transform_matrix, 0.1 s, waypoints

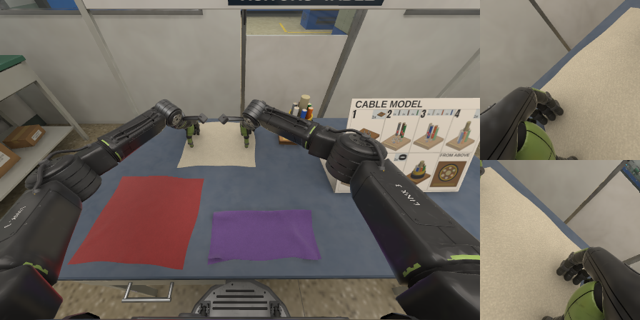R 676 -21 817, 1 0 -100, 99 12 1, 61, tips 15 9 125, 21 85 125, 4 85 125, -13 86 121, -28 88 109. L 677 199 818, 1 0 -100, -100 9 -1, 62, tips 15 -9 124, 21 -85 125, 4 -85 125, -13 -86 122, -28 -88 109. Base. Head 0 48. Camera 103 1 1320, 67 0 -74, 0 -100 0
right matrix: -0.115 0.993 0.007 0.676 0.993 0.115 -0.004 -0.021 -0.005 0.006 -1.000 0.817; gripper: 0.061; thumb: 0.015 0.009 0.125; index: 0.021 0.085 0.125; middle: 0.004 0.085 0.125; ring: -0.013 0.086 0.121; little: -0.028 0.088 0.109
left matrix: -0.095 -0.995 0.008 0.677 -0.995 0.095 0.001 0.199 -0.002 -0.008 -1.000 0.818; gripper: 0.062; thumb: 0.015 -0.009 0.124; index: 0.021 -0.085 0.125; middle: 0.004 -0.085 0.125; ring: -0.013 -0.086 0.122; little: -0.028 -0.088 0.109
base: 0.000 0.000 0.000
head: 0.001 0.837

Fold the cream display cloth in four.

right matrix: -0.119 0.993 0.008 0.676 0.993 0.119 -0.011 -0.021 -0.012 0.007 -1.000 0.813; gripper: 0.062; thumb: 0.015 0.010 0.125; index: 0.021 0.084 0.125; middle: 0.004 0.084 0.125; little: -0.028 0.087 0.109
left matrix: -0.095 -0.995 0.007 0.677 -0.995 0.095 0.001 0.199 -0.002 -0.007 -1.000 0.814; ring: -0.013 -0.085 0.122; little: -0.027 -0.088 0.109
